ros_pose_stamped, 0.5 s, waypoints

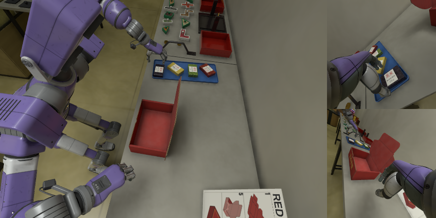R 405 -264 949, 17 22 -96, 60 75 27, 25, tips 15 27 125, 21 67 125, 4 67 125, -13 67 121. L 387 411 873, 3 12 -99, -100 -7 -4, 72, tips 15 -3 125, 22 -90 126, 4 -90 126, -12 -90 122. Base. Camera 530 -351 1528, -5 55 -83, 98 18 6
right_pose: {position: {x: 0.4047, y: -0.2645, z: 0.9494}, orientation: {x: 0.328, y: 0.934, z: 0.131, w: 0.043}}
right_gripper: {position: 0.0249}
right_thumb: {thumb_x: 0.0146, thumb_y: 0.0268, thumb_z: 0.1246}
right_index: {index_x: 0.0211, index_y: 0.0667, index_z: 0.1251}
right_middle: {middle_x: 0.0041, middle_y: 0.0668, middle_z: 0.1253}
right_ring: {ring_x: -0.0127, ring_y: 0.0672, ring_z: 0.1214}
left_pose: {position: {x: 0.3868, y: 0.4108, z: 0.8728}, orientation: {x: -0.732, y: 0.679, z: 0.029, w: 0.057}}
left_gripper: {position: 0.0718}
left_thumb: {thumb_x: 0.0146, thumb_y: -0.0031, thumb_z: 0.1246}
left_index: {index_x: 0.0215, index_y: -0.0898, index_z: 0.1257}
left_middle: {middle_x: 0.0037, middle_y: -0.0900, middle_z: 0.1256}
left_ring: {ring_x: -0.0124, ring_y: -0.0904, ring_z: 0.1215}
base: {forward: 0.0000, left: 0.0000, turn_left: 0.000}

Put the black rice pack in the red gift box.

right_pose: {position: {x: 0.4034, y: -0.2645, z: 0.9499}, orientation: {x: 0.328, y: 0.934, z: 0.131, w: 0.044}}
right_gripper: {position: 0.0254}
right_thumb: {thumb_x: 0.0147, thumb_y: 0.0265, thumb_z: 0.1246}
right_index: {index_x: 0.0211, index_y: 0.0669, index_z: 0.1252}
right_middle: {middle_x: 0.0041, middle_y: 0.0670, middle_z: 0.1254}
left_pose: {position: {x: 0.3856, y: 0.4108, z: 0.8734}, orientation: {x: -0.732, y: 0.679, z: 0.029, w: 0.058}}
left_thumb: {thumb_x: 0.0147, thumb_y: -0.0032, thumb_z: 0.1247}
left_index: {index_x: 0.0215, index_y: -0.0900, index_z: 0.1257}
left_middle: {middle_x: 0.0038, middle_y: -0.0901, middle_z: 0.1257}
left_ring: {ring_x: -0.0123, ring_y: -0.0899, ring_z: 0.1215}
base: {forward: 0.0164, left: 0.0010, turn_left: -0.005}
